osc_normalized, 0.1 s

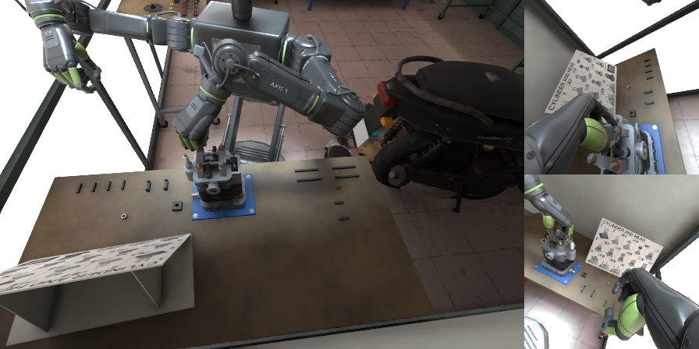R 406 -270 1094, -9 24 -97, 94 35 0, 15, tips 17 26 107, 17 68 108, 7 43 74, -10 40 66, -21 39 59. L 469 10 1030, 0 1 -100, -76 65 1, 2, tips 13 -33 124, 17 -56 126, 7 -45 70, -10 -42 62, -22 -40 56. Base. Camera 822 246 1498, -54 -10 -83, -24 97 3

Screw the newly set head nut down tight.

[0.000, 0.000, 0.000, 0.000, 0.000, 0.000, 0.67, 0.000, 0.000, 0.000, 0.000, 0.000, 0.000, 0.000, 0.000, 0.000, 0.000, 0.000, 0.000, 0.000, 0.000, 0.000, 0.000, 0.000, 0.000, 0.000, 0.000, 0.000, 1.00, -0.001, -0.007, 0.003, 0.000, 0.000, 0.000, 0.000, 0.000, 0.000, 0.000, 0.000, 0.000, 0.000, 0.000, 0.000, 0.000, 0.000, 0.000]
